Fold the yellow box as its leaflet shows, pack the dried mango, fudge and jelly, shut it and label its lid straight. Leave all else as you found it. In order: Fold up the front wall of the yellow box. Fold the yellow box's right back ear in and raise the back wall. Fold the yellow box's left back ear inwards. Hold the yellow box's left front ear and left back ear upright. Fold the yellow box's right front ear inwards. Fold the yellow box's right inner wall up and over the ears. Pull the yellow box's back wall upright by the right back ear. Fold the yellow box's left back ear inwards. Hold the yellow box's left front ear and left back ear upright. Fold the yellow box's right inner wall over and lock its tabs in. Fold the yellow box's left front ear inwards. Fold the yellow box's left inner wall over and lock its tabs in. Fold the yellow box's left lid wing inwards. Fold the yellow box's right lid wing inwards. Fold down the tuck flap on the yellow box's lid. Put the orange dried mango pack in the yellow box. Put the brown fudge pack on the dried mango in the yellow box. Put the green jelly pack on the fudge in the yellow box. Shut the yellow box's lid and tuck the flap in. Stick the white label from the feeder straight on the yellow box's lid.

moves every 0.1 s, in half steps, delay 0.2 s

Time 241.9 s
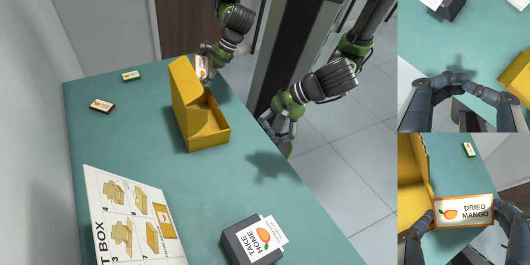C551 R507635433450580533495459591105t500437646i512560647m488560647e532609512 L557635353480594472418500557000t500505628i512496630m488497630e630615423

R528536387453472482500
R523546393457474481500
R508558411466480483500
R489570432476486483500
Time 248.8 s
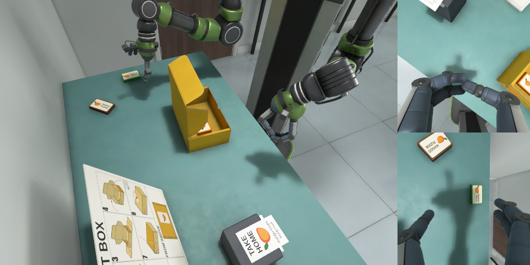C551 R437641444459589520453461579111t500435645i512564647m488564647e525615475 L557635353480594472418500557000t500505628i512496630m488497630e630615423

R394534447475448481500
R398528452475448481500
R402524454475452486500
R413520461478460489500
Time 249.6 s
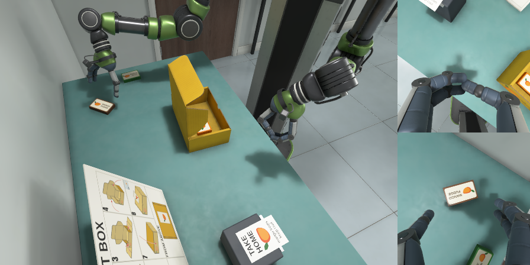C551 R405652427476595478415491551111t500435645i512564647m488564647e486603468 L557635353480594472418500557000t500505628i512496630m488497630e630615423

hold
R503498500
hold
hold
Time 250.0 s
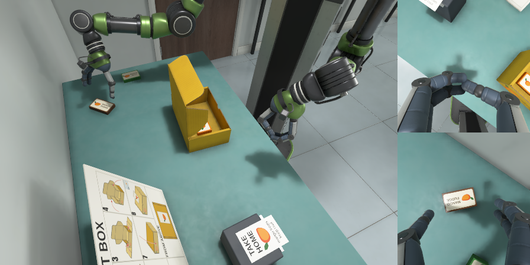C551 R403652426478594475413492549111t500435645i512564647m488564647e485602468 L557635353480594472418500557000t500505628i512496630m488497630e630615423

hold
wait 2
R499526488503488490500
R495554479506478481500
R493576473506476481500
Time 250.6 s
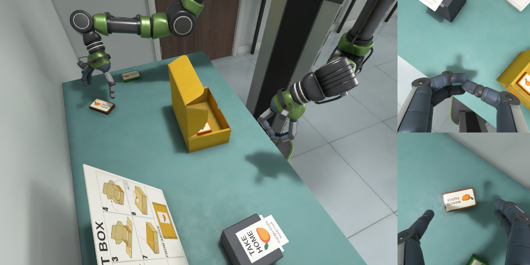C551 R403654426480595475412494546111t500435645i512564647m488564647e484601467 L557635353480594472418500557000t500505628i512496630m488497630e630615423

R494580475505484487500
R497566482
R499544488502496499500
R501522494
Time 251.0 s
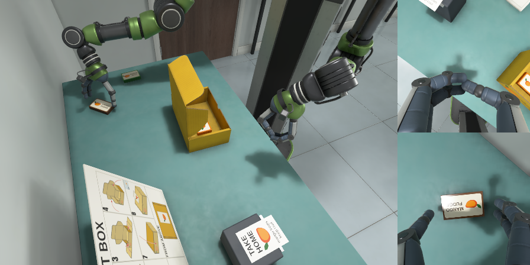C551 R402667422490597477407500538111t500435645i512564647m488564647e473592463 L557635353481594472418500557000t500505628i512496630m488497630e630615423

R503508498
hold
Rt500504500i500496500m500497500
Rt500505500i500495500m500496500
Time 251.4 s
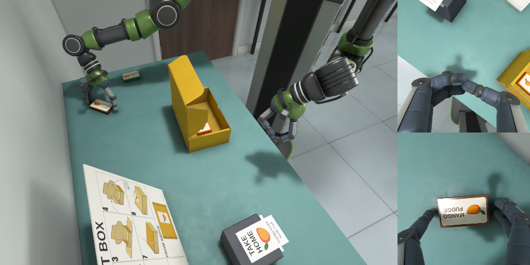C551 R402669421490597477407500537111t500435645i512564647m488564647e471591462 L557635353480594472418500557000t500505628i512496630m488497630e630615423

Rt500505500i500495500
Rt500505500i500495500m500496500
Rt500505500i500495500m500495500
Rt500505500i500495500
Rt500505500i500495500m500495500
Rt500505500i500495500m500495500
Rt500505500i500495500m500495500
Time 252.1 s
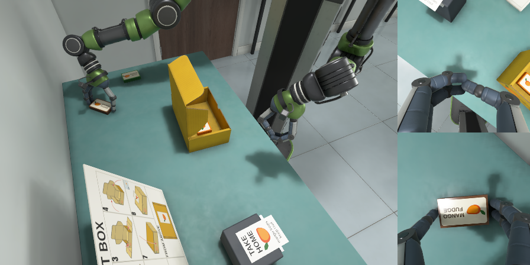C551 R402669421490597477407499537090t500447645i512552646m488557646e471591462 L557635353481594472418500557000t500505628i512496630m488497630e630615423

Rt500501500i500494500m500494500
Ri500499500m500494500
Rt500499500m500494500
Rm500494500
Rm500493500
Rm500493501
Rt500503500i500498500m500497501
Rt500507501i500495501m500496501
Rt500509501i500494501m500494501
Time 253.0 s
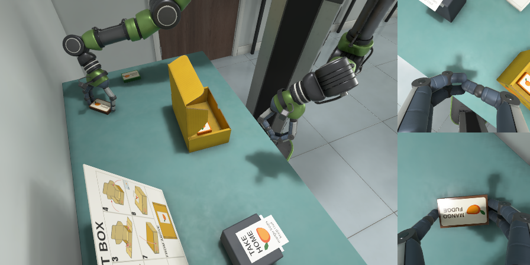C551 R402669421490597477407499537087t500447645i512551646m488551646e471591462 L557635353481594472418500557000t500505628i512496630m488497630e630615423

R503494500
R503472500t500507500i500494500m500493500
R503446500
R502428499497504502500
R503430500498508504500
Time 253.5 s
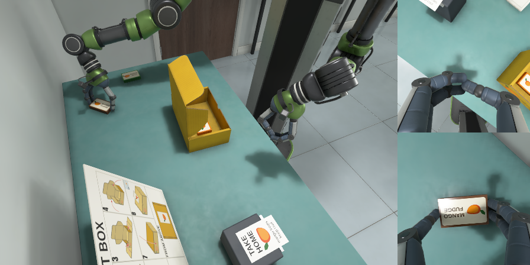C551 R402666421490597477407499537085t500448646i512550647m488550647e473592462 L557635353481594472418500557000t500505628i512496630m488497630e630615423

R504450502
R504472502500504503500
R503488500
hold
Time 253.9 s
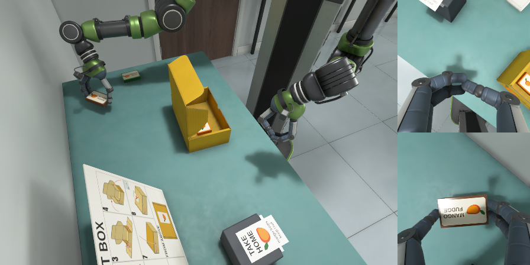C551 R402657421487596476409498541085t500448645i512550647m488550646e476595463 L557635353480594472418500557000t500505628i512496630m488497630e630615423

hold
hold
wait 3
R504496499
hold
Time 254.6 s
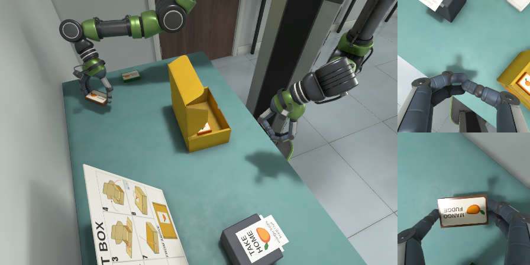C551 R402657421487596476409498541085t500448645i512550647m488550646e476595463 L557635353481594472418500557000t500505628i512496630m488497630e630615423

hold
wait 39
R530492515505520507500
R558488530508540511500
R588482545512556516500
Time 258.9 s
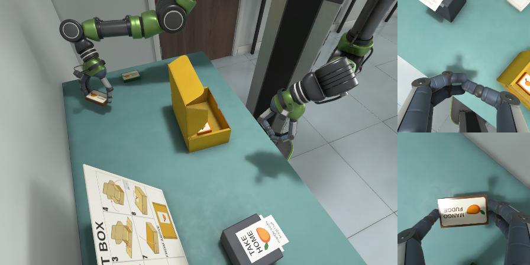C551 R403656421486596477409497542085t500448645i512550647m488550646e478596464 L557635353481594472418500557000t500505628i512496630m488497630e630615423

R600474552513562518500
R608468556516562516500
R608464559518560512500
R609460560519556506500
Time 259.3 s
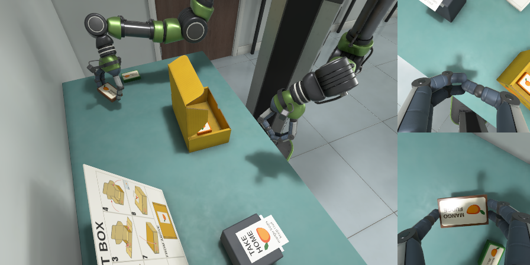C551 R417653430472596491428486568085t500448645i512550647m488550646e502610470 L557635353481594472418500557000t500505628i512496630m488497630e630615423

R608458563518552502500
R609454565520548501500
R611452564523546501500
R612450561527544503500
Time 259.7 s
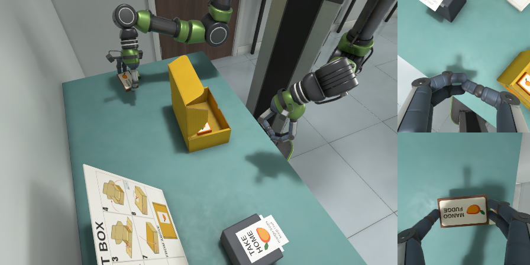C551 R434647440470595510452476585085t500448645i512550647m488550646e521615474 L557635353481594472418500557000t500505628i512496630m488497630e630615423

R614450557529542506500
R614452554534538510500
R616454550538534512500
R623458545539530514500
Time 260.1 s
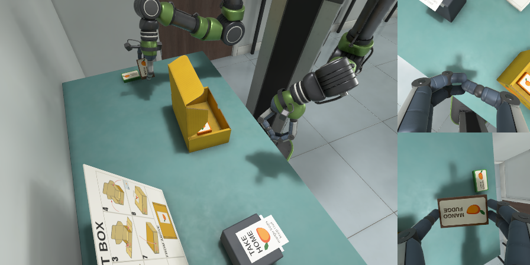C551 R455638451472589535477458588085t500448645i512550647m488550646e536616480 L557635353481594472418500557000t500505628i512496630m488497630e630615423

R628462539540524518500
R632472527533516523500
R634482513527508528500
R629494495515500531500
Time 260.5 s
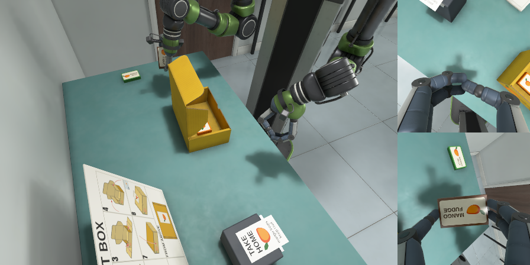C551 R473633457470578555492441580085t500448645i512550647m488550646e549614491 L557635353481594472418500557000t500505628i512496630m488497630e630615423

R617504478502492530500
R607512461489486530500
R599518440477482526500
R592520418467478519500
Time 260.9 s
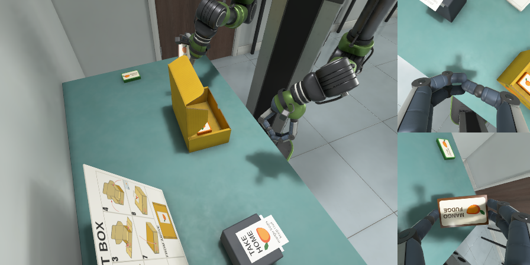C551 R493632455456569558501436577085t500448645i512550647m488550646e546608513 L557635353480594472418500557000t500505628i512496630m488497630e630615423

R579518400459476507500
R566516389453476496500
R555516383452476487500
R545518380452476480500
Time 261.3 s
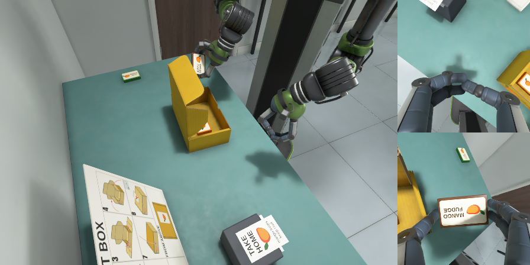C551 R505635440444574537496453588085t500448645i512550647m488550646e531607518 L557635353480594472418500557000t500505628i512496630m488497630e630615423

R538524377452476477500
R532530379454476476500
R525538382458476476500
R514548392465480475500
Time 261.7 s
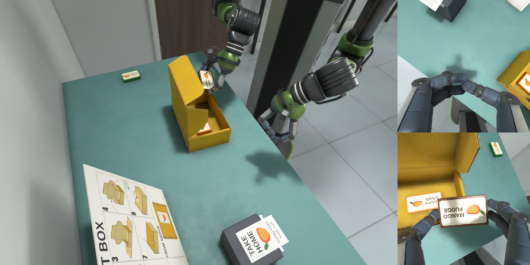C551 R512639420450586509480479596085t500448645i512550647m488550646e530608515 L557635353480594472418500557000t500505628i512496630m488497630e630615423

R495560413474486477500
R477570436484490477500
R460582457494494477500
R452584470500498476500
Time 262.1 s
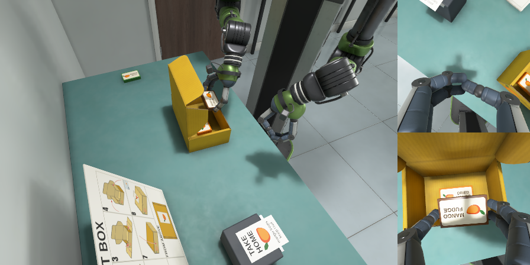C551 R513648404461592491470497595085t500448645i512550647m488550646e536610511 L557635353480594472418500557000t500505628i512496630m488497630e630615423

R453574479502500479500
R461558486503500483500
R475538493502500489500
R488524496
